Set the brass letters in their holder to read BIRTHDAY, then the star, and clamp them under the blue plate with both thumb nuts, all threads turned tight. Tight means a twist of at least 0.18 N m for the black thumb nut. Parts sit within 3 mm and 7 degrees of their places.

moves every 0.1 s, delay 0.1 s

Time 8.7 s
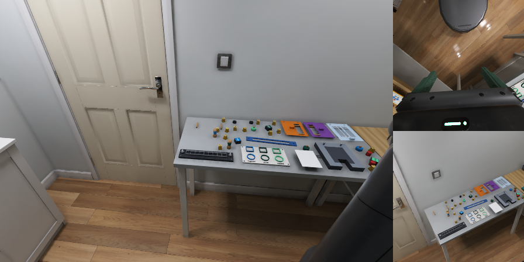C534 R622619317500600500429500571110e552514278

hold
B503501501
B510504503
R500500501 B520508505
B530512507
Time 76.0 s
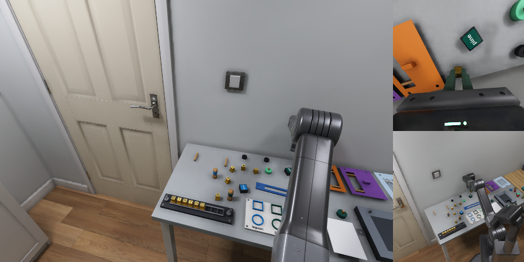C535 R629674427503600504412500548014e580573356

R499475498
R497462497500501500500
R491456494500504500500
R482458489500508501500
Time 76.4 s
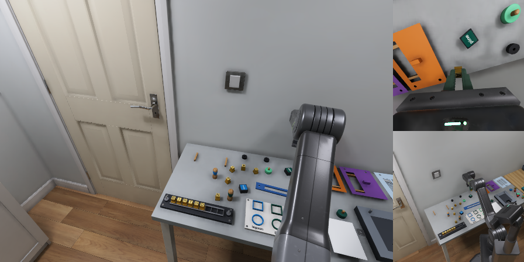C535 R628667427503600505412500548014e578568354

R468469481500512501500
R456482474500515500500
R448492470499517500500
R446497469499518501500
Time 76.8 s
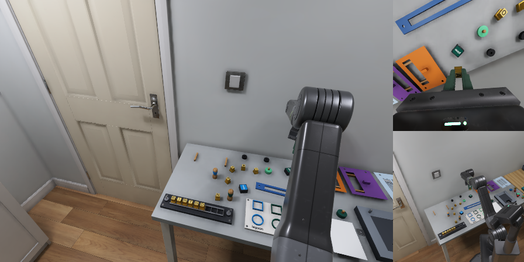C535 R615652420503600504421500562014e570552346

R445499468499517501500
R444499468500517500500
R444499468500518500500
R444499468500518501500
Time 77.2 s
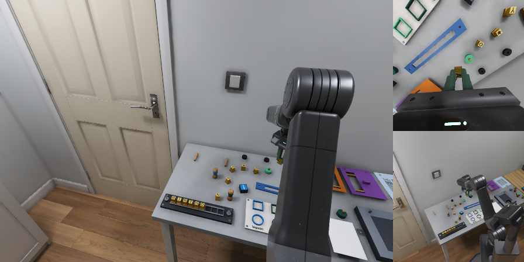C534 R592651407504600503440500580014e557539337

R444499468499517501500
R444499468499517500500
R444499468500518500500
R444499468500518500500
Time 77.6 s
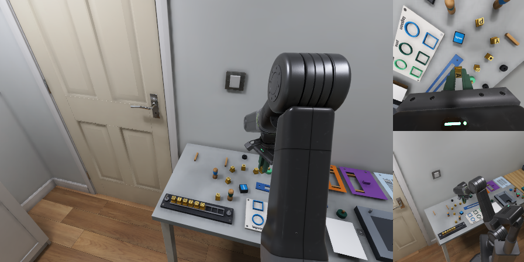C534 R568651394504600501463500593014e545531327

R445499468500518501500
R445499468500518501500
R444499468500518500500
R444501469500517500500
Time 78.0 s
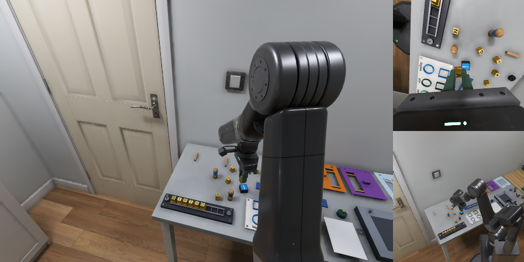C534 R544651380505600500489500599014e534525317

R446509470500517500500
R450519472500517500500
R459530478500515501500
R471535484500512501500
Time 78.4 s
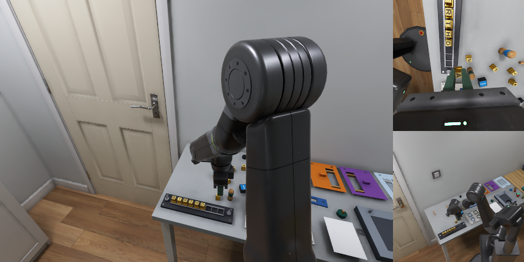C534 R521655368506600499514500599014e523524312

R485528491500507501500
R494516496500503500500
R499506498
hold
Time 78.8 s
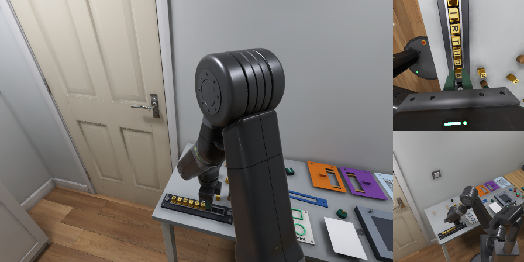C534 R513667363505600499525500597014e515528318

hold
hold
R501501500
R501503501500501501500
R501506501
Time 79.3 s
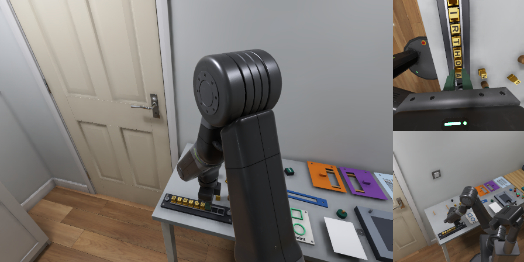C534 R513668363505600499525500597014e515529318

R501507500
R501506500
R501504500500500500514
hold
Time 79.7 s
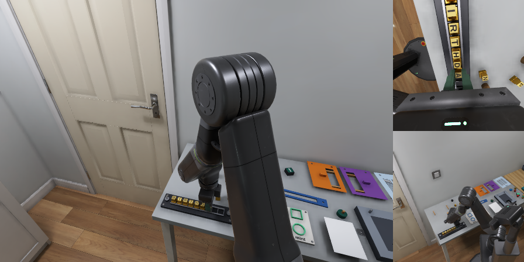C534 R513670364505600498526500596014e514530321

hold
hold
hold
R500500499
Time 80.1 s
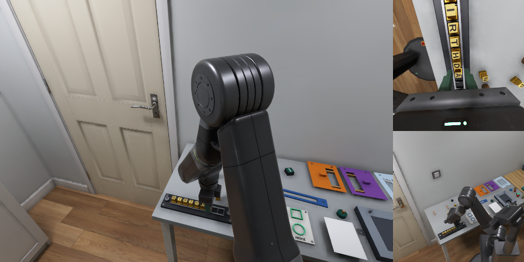C534 R513671364505600498526500596028e514531321

R500499499
R501495500
R503489502501501500500
R507477510501505500500
R512467520501509501500
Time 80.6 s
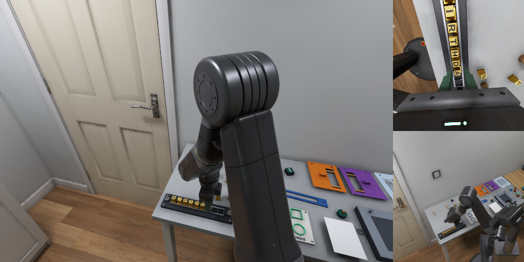C534 R513669364505600499527500596028e515530320

R520467533501513501500
R526473543500516501500
R530485550500518501500
R532494553501518501500
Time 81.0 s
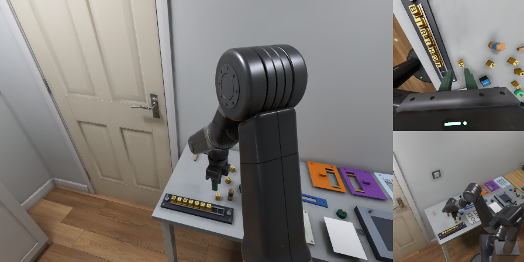C534 R522655380503600499547500588028e523527318

R533499554501518501500
R533500553501518501500
R531504551501517501500
R528509547501517501500
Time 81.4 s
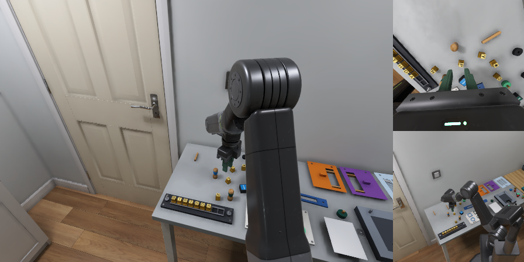C534 R536655403501600499569500573028e530535332

R522519537501515500500
R516526525501511500500
R508523513501506500500
R503514505
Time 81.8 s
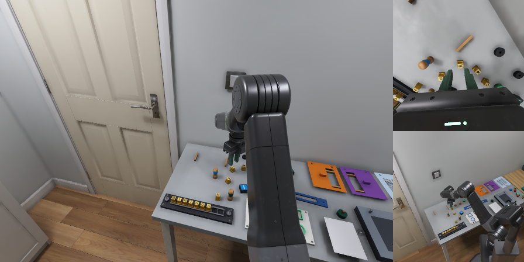C535 R545664418499600499581501558028e535546345

R501505500501501500500
hold
hold
hold
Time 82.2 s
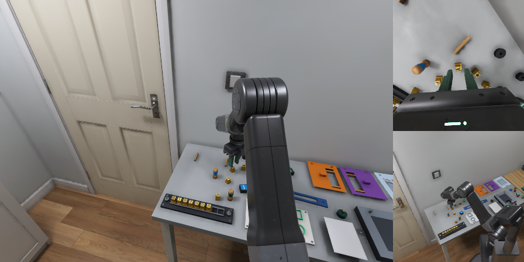C535 R545666418499600500582501557028e535549348

hold
hold
R499498498
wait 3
R500504499500499500500
R500508499
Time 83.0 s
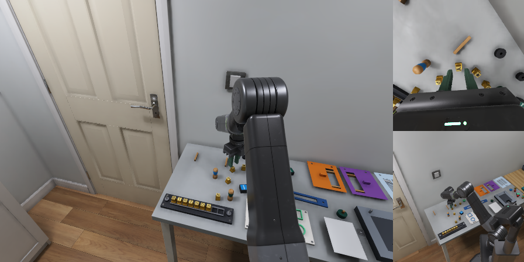C534 R545666418499600500582501557028e535548347

R500513499501499499500
R500515499
R500513499
R500510498500500500472
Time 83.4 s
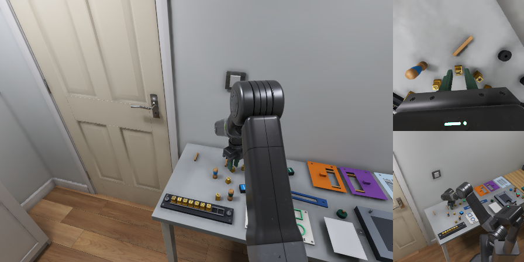C535 R545672418500600500581499558028e534551350

R500505498
hold
hold
hold
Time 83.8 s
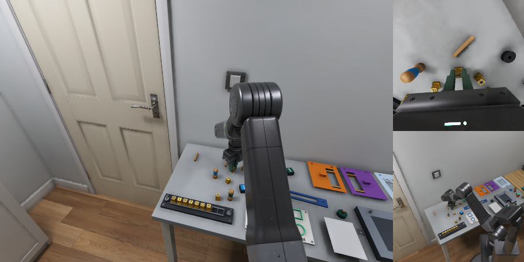C535 R545674418500600500581500558014e534552351

hold
R500498499
R500495499
R500489499
R500476499
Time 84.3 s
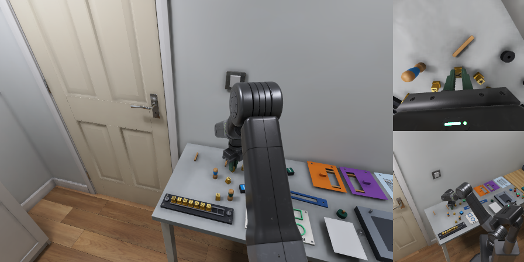C535 R545674418500600500581500558014e534552351

R499463497500499500500
R496456490500496500500
R492458481500492500500
R485469468500488500500
